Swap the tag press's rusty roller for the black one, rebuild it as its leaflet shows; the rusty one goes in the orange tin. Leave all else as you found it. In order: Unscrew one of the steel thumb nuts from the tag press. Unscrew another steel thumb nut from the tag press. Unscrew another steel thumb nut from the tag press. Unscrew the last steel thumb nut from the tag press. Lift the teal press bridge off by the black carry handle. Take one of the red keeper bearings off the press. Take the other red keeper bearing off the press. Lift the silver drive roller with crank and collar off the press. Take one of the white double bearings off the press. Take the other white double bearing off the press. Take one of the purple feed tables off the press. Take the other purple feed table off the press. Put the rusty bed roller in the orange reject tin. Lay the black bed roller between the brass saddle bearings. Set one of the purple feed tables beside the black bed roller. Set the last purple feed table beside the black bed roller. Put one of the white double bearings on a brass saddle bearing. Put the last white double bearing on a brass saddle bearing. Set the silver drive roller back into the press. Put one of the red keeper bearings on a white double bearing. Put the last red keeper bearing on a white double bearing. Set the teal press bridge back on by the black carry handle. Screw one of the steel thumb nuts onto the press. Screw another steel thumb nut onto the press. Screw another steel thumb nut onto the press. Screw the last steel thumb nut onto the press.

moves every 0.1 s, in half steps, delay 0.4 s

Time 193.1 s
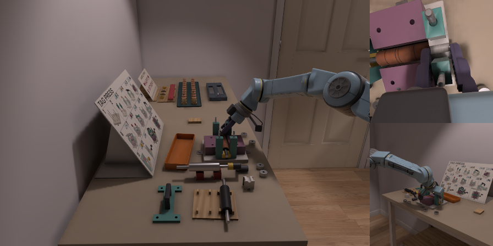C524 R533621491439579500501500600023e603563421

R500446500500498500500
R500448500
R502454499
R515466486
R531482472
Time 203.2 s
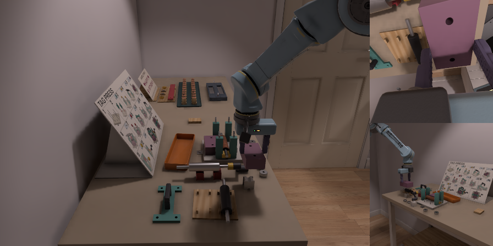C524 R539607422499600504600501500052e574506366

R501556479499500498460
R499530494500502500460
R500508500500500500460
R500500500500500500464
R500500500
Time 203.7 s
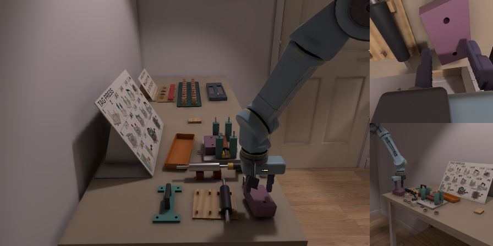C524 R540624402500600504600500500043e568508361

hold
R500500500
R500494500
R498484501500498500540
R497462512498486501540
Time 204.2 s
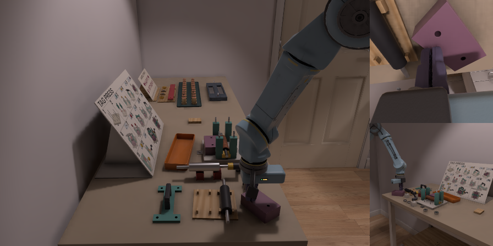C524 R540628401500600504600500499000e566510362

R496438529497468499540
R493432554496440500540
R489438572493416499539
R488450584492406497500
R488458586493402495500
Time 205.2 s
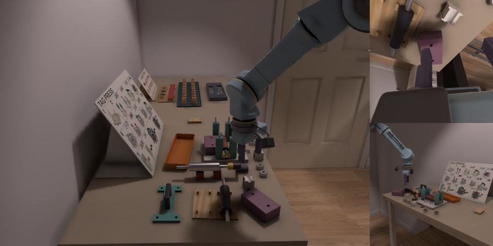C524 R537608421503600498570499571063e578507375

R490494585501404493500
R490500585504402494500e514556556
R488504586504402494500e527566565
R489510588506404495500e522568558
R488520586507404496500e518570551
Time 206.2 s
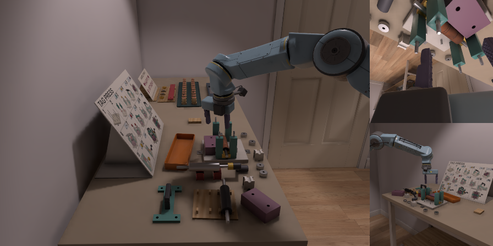C524 R531605467511598516414501552063e584538405

R497538504
R497518499
R499512498
R497508499
hold
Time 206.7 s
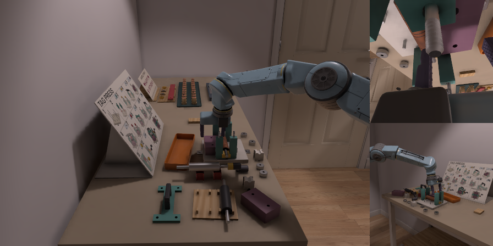C524 R529621481501597524400501501063e585556412

hold
hold
R496504500
R493506499500500500460
R494506501500500500460
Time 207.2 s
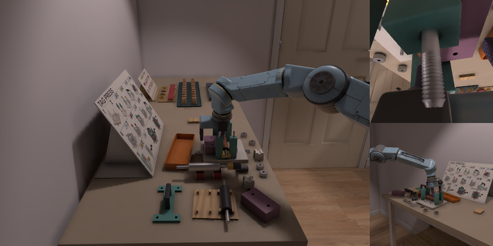C524 R529624481500597524400500500063e585557412

R497504499500500500460
R500504500500500500460
R502504499500500500490
R502504499500500500490
R502504499500500500490
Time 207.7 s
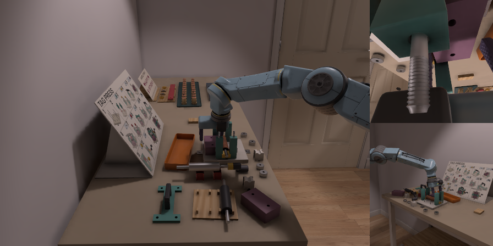C524 R528624481500597524400500500061e584558412

hold
hold
hold
hold
R500502500
R500496500
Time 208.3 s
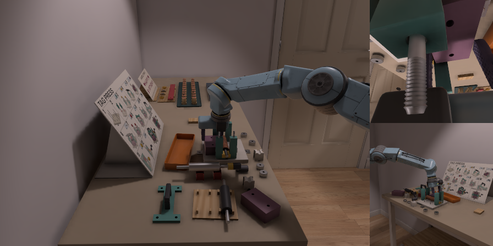C524 R528624481500597524400500501052e584558412

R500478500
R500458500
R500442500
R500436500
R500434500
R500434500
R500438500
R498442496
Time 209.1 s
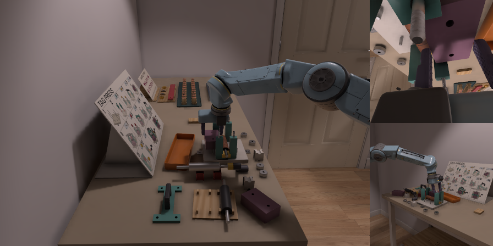C524 R528618481500597525400500500052e584554411

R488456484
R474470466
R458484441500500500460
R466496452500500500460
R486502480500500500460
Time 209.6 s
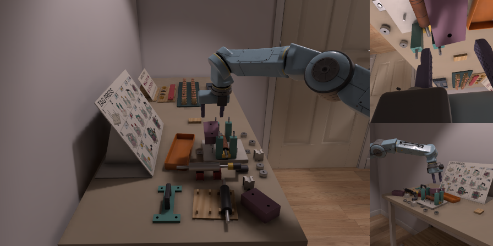C524 R528599481500597524400500500053e583548408

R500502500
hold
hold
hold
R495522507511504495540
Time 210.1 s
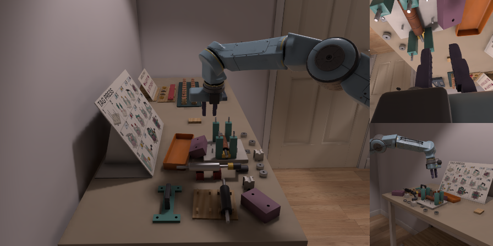C524 R521595471500597525400500500023e581540404

R489546514522508487540
R483572520532510480540
R482584522538512477540
R483584520532510480540
R487566515523506484529
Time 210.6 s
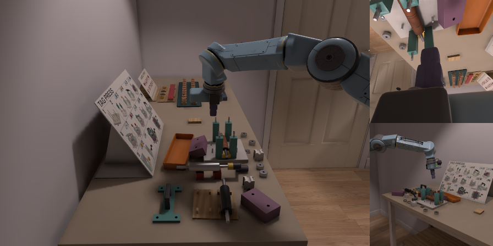C524 R521596472502596528400501502000e580541404

R495536509513502491500
hold
hold
hold
R497516499
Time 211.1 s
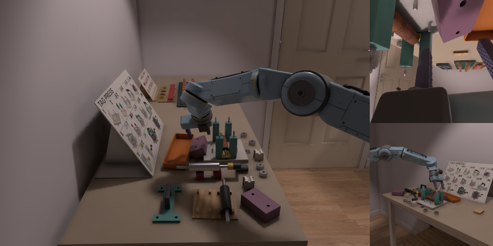C524 R516616477521583551402516513064e566557399

R497532499
R499540498
R497534499
R496522500
R494512501
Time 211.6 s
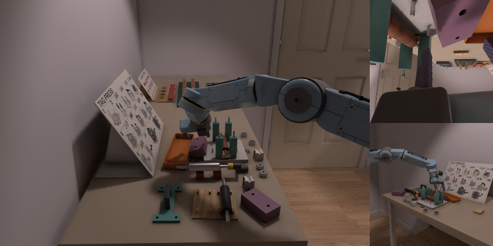C524 R516618477522582553402517513065e565559399

R496502500
hold
hold
R500500500502500499460
R500500500502500499460
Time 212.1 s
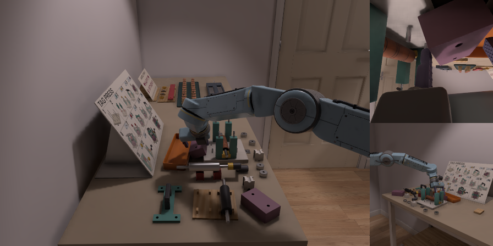C524 R515626477522582553402517513065e564565399

R500500500500500500460
R500500500500500500460
R500500500500500500460
R500498500500500500460
hold
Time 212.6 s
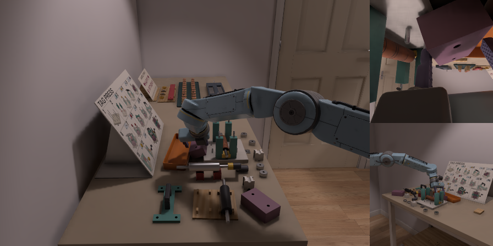C524 R515626477522581554402518513062e564566398

R500500500
hold
hold
hold
hold
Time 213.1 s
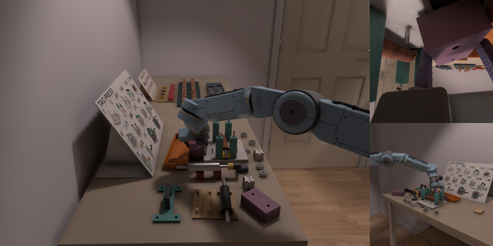C524 R515626477522582554402517513056e564565398

hold
hold
hold
hold
hold
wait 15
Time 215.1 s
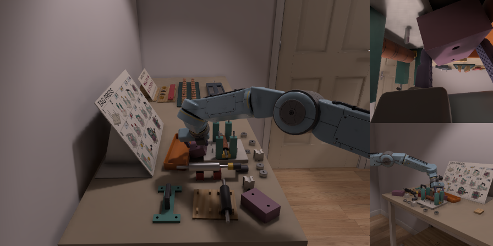C524 R514626477522582554402517513056e564566398

hold
hold
hold
hold
hold
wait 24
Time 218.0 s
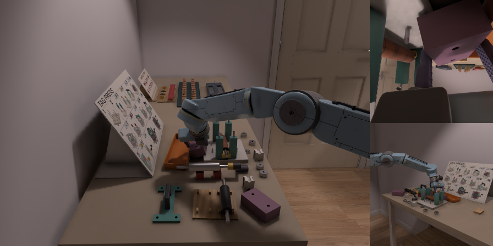C524 R514626477522582554402517513056e564566398

hold
hold
hold
R500484500
R500472500
R500478500
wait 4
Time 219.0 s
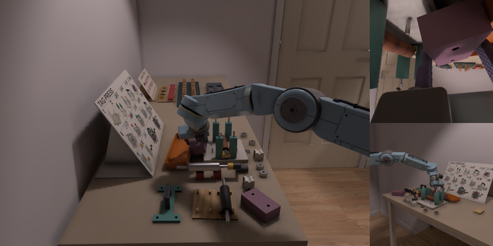C524 R514623477522582554402517513055e564564398

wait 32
R500506500
R500514500
R500518500
R500516500500500500510
R500510500500500500505
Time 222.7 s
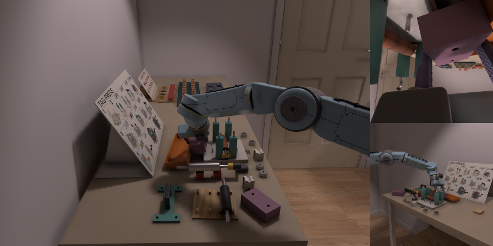C524 R514622477522582554402518513056e564563398

hold
hold
hold
hold
R500498500
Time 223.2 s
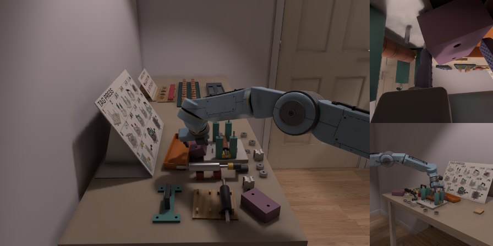C524 R515626477522582553403518514061e563566398

R500496500500500500460
R500496500500500500460
R500498500500500500460
R500500500500500500490
R500500500500500500490
R500500500500500500490
hold
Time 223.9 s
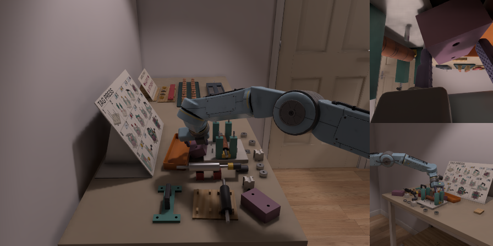C524 R514625477522582554402518513055e563566398

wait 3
R500492500
R500486500
R500488500
hold
hold
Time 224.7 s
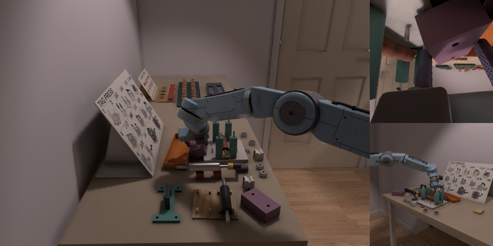C524 R514625477522582554402518513054e563566398

R499490507499500507500
R499484516500500513500
R502482523502500517500
R502490521500500518500
R504494522500500518500
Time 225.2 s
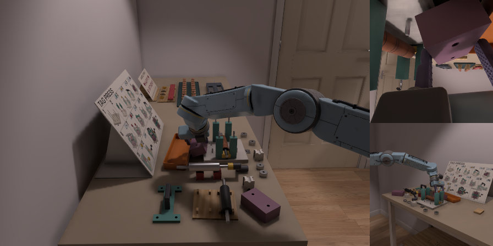C524 R514623477522582553403518513054e564565398

R506494522500500518500
R508498521500500518500
R510504520500498518500
R511508517499498516500e536488523
R511508517501500515500
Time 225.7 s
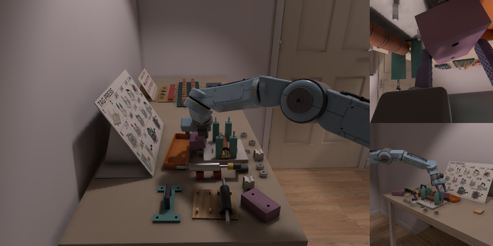C524 R515620482510584553401504513054e569560402

R510514515501500515500
R511518513500498513500
R512518510500498509500
R510518506501500506500
R505512502
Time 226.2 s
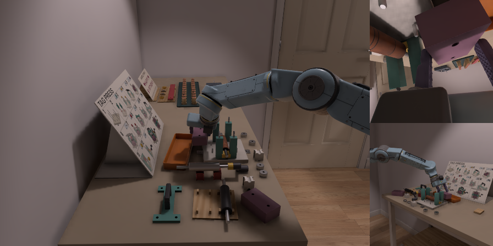C524 R517621487498585553401489513054e577557407

R502504499
hold
hold
hold
R500504500
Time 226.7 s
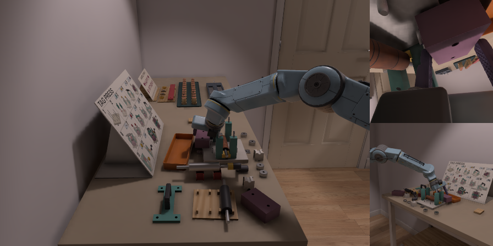C524 R520626490490584553403480512054e582556410

R500508500
R500510500
R500500500
hold
hold
hold
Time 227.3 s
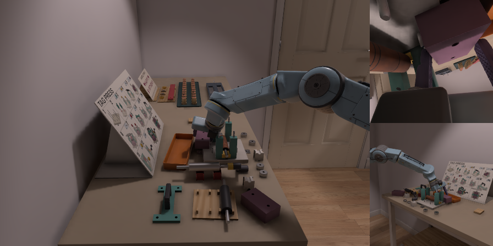C524 R520627490489584553403480512054e581557410

hold
hold
R500500500500500500510
R500500500500500500507
hold
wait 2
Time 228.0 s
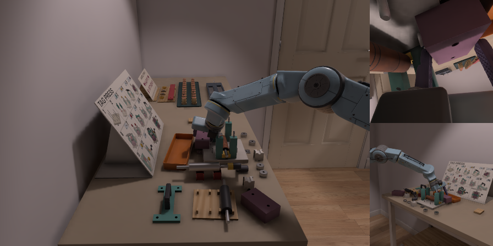C524 R520627490490584553403480512054e581557410

R501500502498500492500
R501500502497500479500
R500500500497498475500
R501500497497498475460
R502500499498500483460
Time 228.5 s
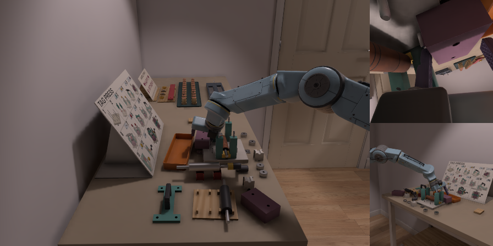C524 R520627490490584553403480512061e581557410

R497500499499500494460
R498502501499500498490
R498502501500500500490
R499502498500500500490
hold
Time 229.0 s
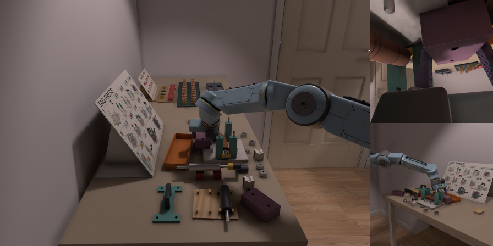C524 R520627490505586551401499512054e573567407

R500502500
hold
hold
R497496499
R495490498
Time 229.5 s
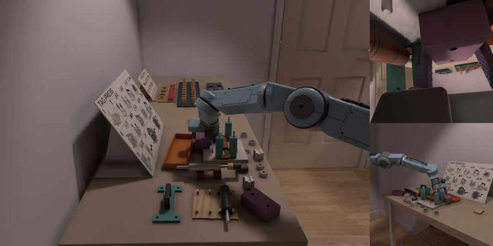C524 R520627490506586551401500512053e573567406

R495486498
R496482497
R492466484
R481448465500498500500
R467448436
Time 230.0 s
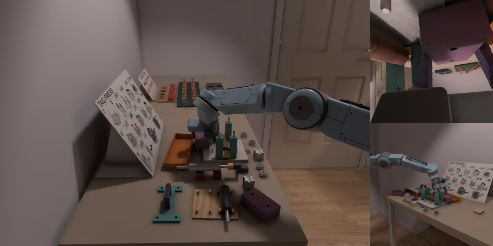C524 R519626489506586551401500512053e572568406

R454464415500498500500
R446476404500496500500
R447484401500496500500
R446492399
R445498398500498500500e471472459
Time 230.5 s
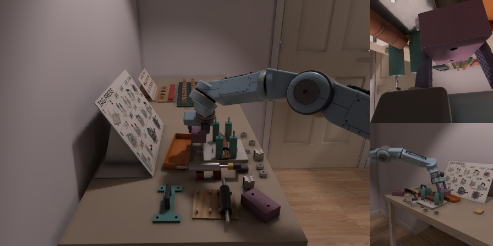C524 R516617484505586551401500511053e572555403

R447502401499496498500e472482460
R447504401e467486456
R446508399500498500500
R444512398500496500500
R447514401500496500500
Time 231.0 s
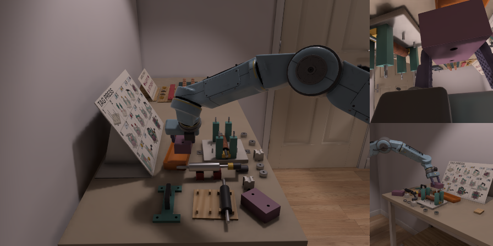C524 R500613455504586552400500508053e565541391

R448516403500496500500
R447518401
R445524402500498500500
R449530405500496500500
R453534412
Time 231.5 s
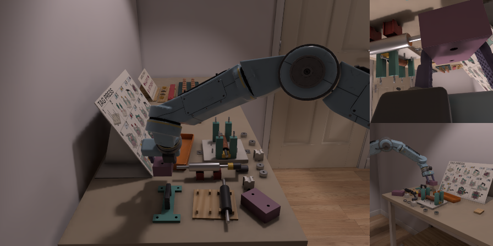C524 R486615427502586552400500504053e556539378

R464538431500498500500e470540466
R475542452
R489536477
R496526491
R500514500
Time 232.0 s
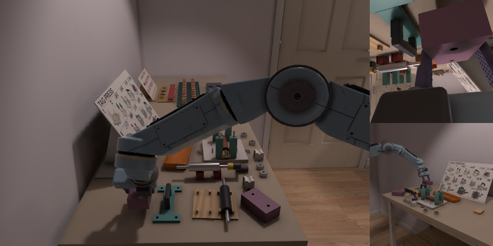C524 R472622401501586552400500501053e545546364

hold
hold
hold
R500504500
R500510500
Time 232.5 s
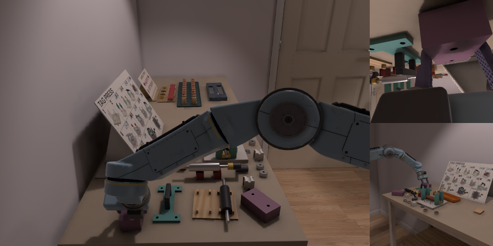C524 R468630395500586552400500501053e541553360

R500500500
hold
hold
hold
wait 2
R500500500500500500510
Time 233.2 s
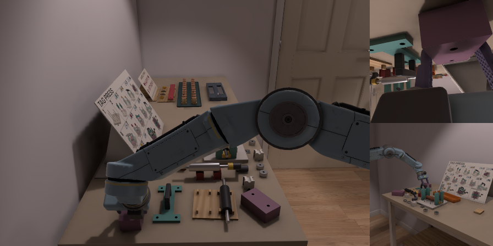C524 R468630395500586551400500501053e541553361

R500500500500500500509
hold
hold
hold
hold
R504498500
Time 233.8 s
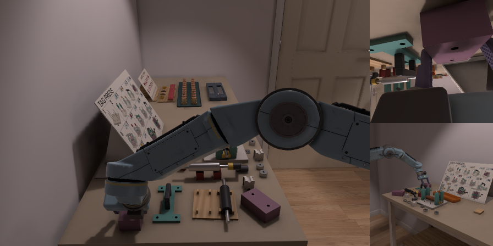C524 R468631395500586551400500501062e541553361

R507494501
R505476502
R502456504500500500475
R512438516
R526432534
R541436556496500500500
R551448568
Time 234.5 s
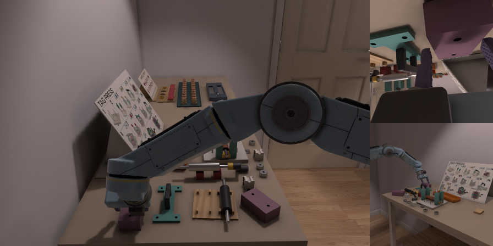C524 R469627395500586551400500501062e542550361

R559458580496500500500
R563464583496500500500
R564470585496500500500e557466557
R564474585496500500500
R564480586496500500500
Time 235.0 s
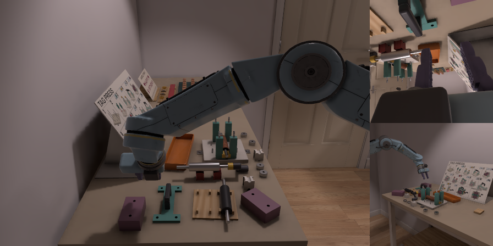C524 R479611408500587550400500501037e551536368

R565484588496500500500
R565486588496500500500
R564490586496500500500
R565496588496500502500
R566500590496500502500
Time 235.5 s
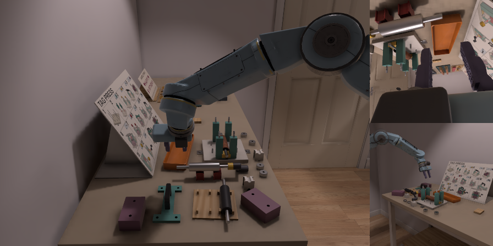C524 R497604432500589546400500500037e565527382

R567504587496500500500
R566510586496500500500
R565516588496500500500e544534550
R564524586496500500500
R562540581496500500500
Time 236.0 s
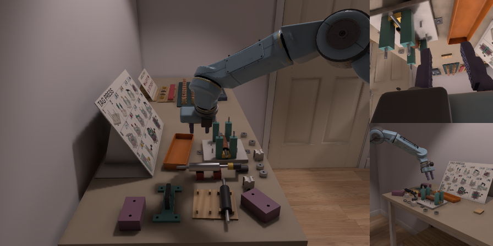C524 R515602456500591542400500500037e579526394

R553552572496500502500
R540568554
R526574534500500500500
R511562513
R504544503
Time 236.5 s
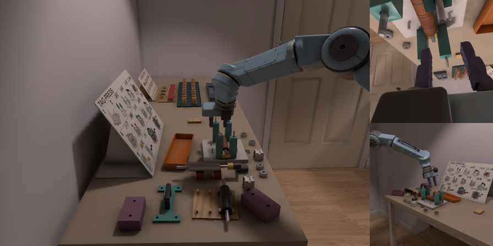C524 R531608476500592539400500500037e589535407

R500532500500500500500
R497524499
R496516500
R493508499
hold
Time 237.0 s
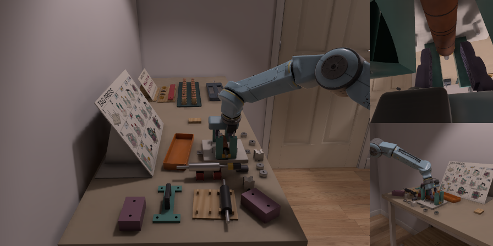C524 R537625485500593538400500500037e591547413

hold
R500500500500500500463
hold
hold
hold
